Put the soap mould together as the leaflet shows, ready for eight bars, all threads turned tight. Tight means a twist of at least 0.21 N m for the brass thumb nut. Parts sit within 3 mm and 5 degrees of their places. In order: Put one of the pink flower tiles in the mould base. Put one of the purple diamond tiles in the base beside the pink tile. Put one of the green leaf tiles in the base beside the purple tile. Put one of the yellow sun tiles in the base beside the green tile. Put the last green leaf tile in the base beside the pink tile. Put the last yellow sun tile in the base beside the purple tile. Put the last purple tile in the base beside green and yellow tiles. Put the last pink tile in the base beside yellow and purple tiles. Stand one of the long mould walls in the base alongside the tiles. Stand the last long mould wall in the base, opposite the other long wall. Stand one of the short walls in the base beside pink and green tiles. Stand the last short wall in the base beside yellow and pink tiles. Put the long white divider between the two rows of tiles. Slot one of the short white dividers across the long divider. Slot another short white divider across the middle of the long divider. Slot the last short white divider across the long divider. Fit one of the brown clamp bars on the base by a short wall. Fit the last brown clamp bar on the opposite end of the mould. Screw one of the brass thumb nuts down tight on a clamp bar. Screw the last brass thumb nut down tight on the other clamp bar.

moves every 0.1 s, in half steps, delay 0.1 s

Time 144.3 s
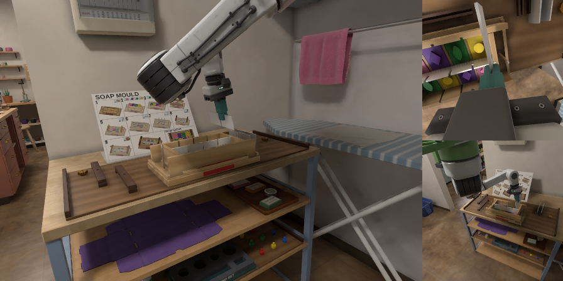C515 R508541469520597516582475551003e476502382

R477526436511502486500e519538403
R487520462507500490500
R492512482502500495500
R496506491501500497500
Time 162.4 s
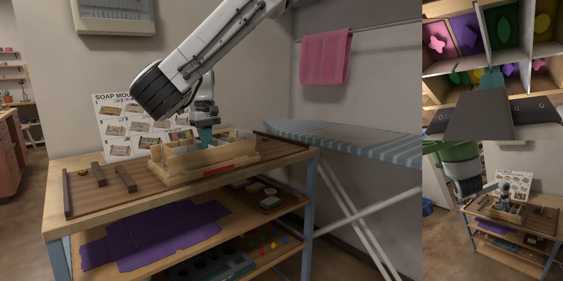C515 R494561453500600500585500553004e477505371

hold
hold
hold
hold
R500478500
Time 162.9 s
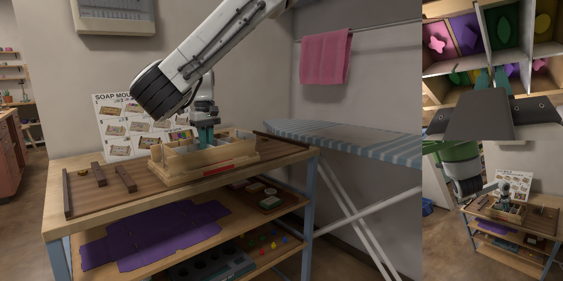C515 R494561453500600500585500553015e477505371

R501456502
R504446505e483476515
R511452515
R528464542
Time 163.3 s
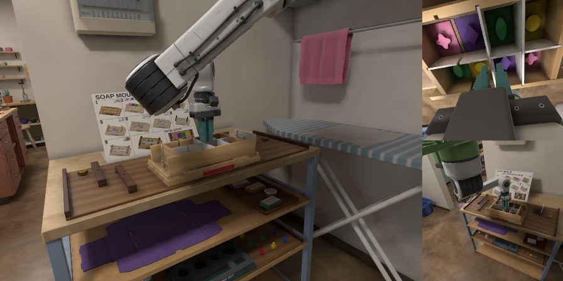C515 R494551454500600500585500553015e474502374

R547478569500500500504
R562490591
R567496601e527488615
R571504606e534484617
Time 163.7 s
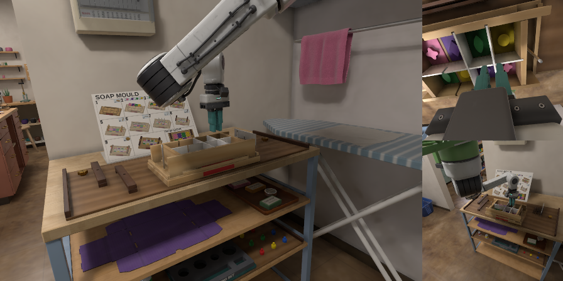C515 R506548472500600500585500553019e477500395

R571510606
R571516606
R570520609
R570528609
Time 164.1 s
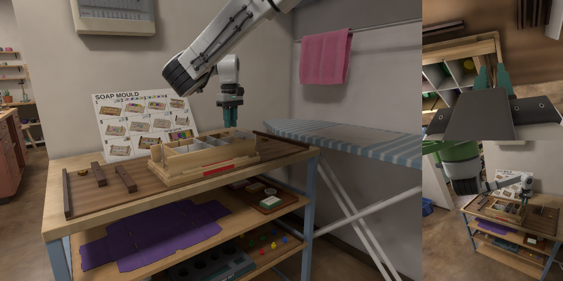C515 R521551494500600500585500553019e488497418

R569534607e579476600
R567538603e586470595
R562536597
R548530575502502499500
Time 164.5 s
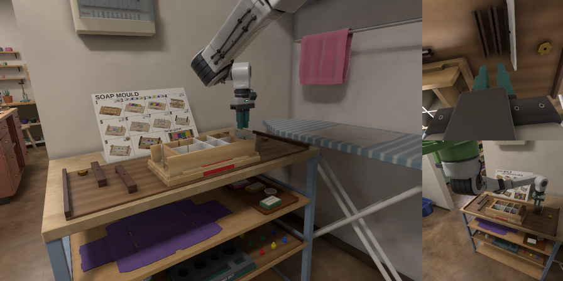C515 R535559515500600499585500553019e507491438

R529522548
R511512524503500501500
hold
hold
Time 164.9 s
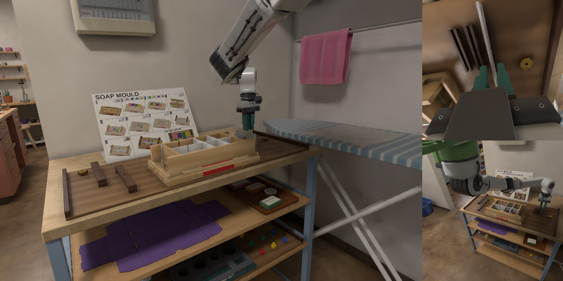C515 R539562522500600500585500553019e515489444

R498500501
hold
hold
R498508501
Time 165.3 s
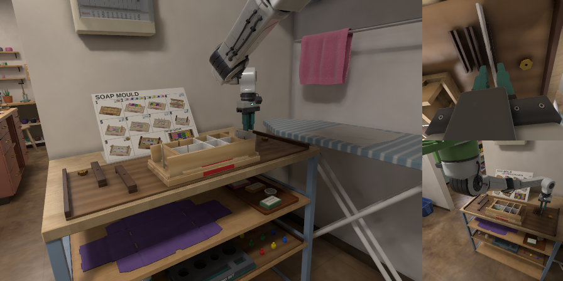C515 R539562522500600500585500553019e515489444

R498518501
R498528501
R499532503500500500481
R498524501
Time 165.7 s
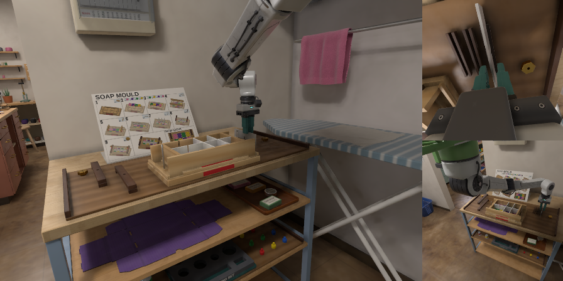C515 R538567522500600500585500553019e517490444

R500514500
hold
hold
hold
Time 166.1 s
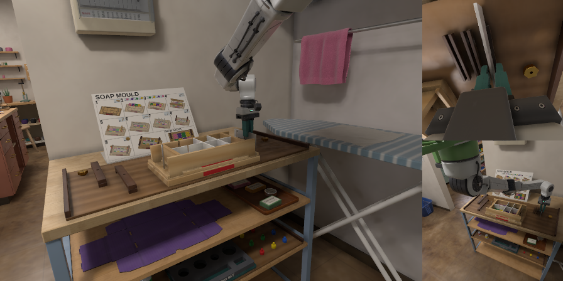C515 R538569522500600500585500553005e518491444

hold
hold
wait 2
R500482500
R500466500
